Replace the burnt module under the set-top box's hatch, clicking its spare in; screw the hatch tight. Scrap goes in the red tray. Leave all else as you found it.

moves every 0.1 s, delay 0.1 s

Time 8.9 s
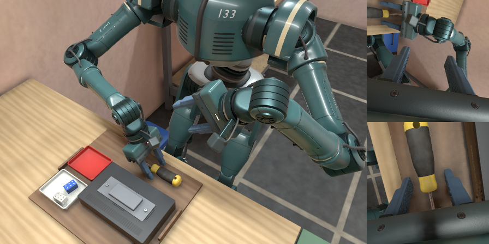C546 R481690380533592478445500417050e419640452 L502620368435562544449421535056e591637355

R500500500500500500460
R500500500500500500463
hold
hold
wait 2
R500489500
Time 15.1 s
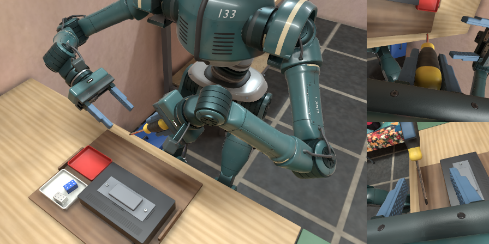C546 R458639383573547451445500417066e408635481 L481637375445575538440433544029e570638353

R464531486497500496500 L473504490489503486500
R463531486497500497500 L472503490488503486500
R465530487498500497500 L472503490488503486500
R467528488498501497500 L473503491489503487500e462466502
R472523489498501497500 L473503490489503487500e464461504
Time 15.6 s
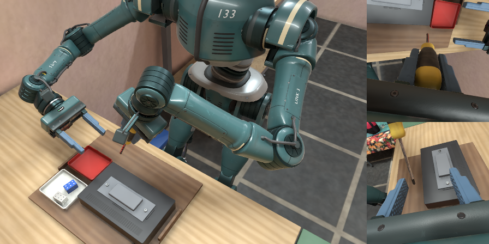C546 R439655375577540450445500416066e412641476 L466639370470592524429462559029e547622352

R480516492 L473502489488502487500e463458508
R488510495 L474501490488502487500
R495504498500500500500 L475501490489503487500
L478501492491502489500
R500500500 L484501494493501492500
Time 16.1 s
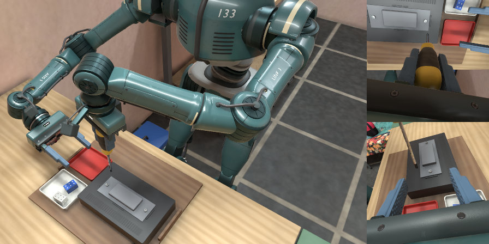C546 R431661372578537449445500417066e413642471 L453640364495600505426493567029e526605361

L491500497496501496500
hold
L499500500
hold
hold
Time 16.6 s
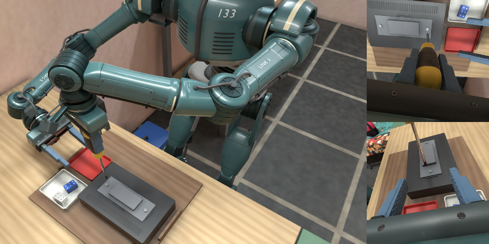C546 R431661372577537449445500417066e413642472 L449640363500600500427500568029e522603364

L499506497500502500500
L498512495500504500500
L499513496
L499509499
L500507500
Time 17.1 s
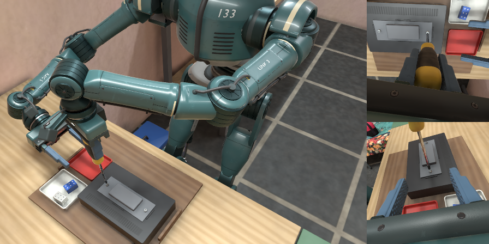C546 R431661372577537449445500417066e413642472 L449645362500600500429500571029e522605364

L500506500500496500500
L501504499500478500500
L501502499500457500500
L502502499500446500500
L502502500500444500500
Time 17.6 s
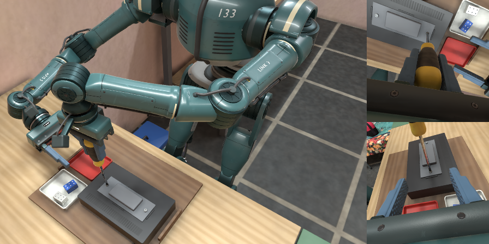C546 R431661372577537449445500417066e413642472 L449646361500600500404500527029e522606364

L502502500500444500500
L502502500500443500500
L501502500500443500500
L501502501500444500500e503499498
L501502501500444501500
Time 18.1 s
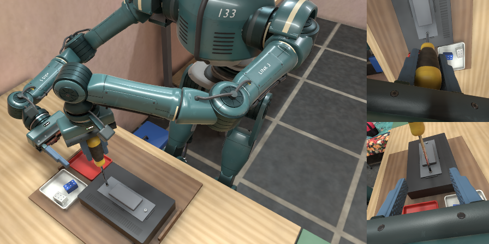C546 R432661372577537449445500417066e413642472 L450646362500600500427501432029e523607363

L501502501500447501500
L500500501500466500500
L499497500500486500500
L499493500
L500490500499504501500
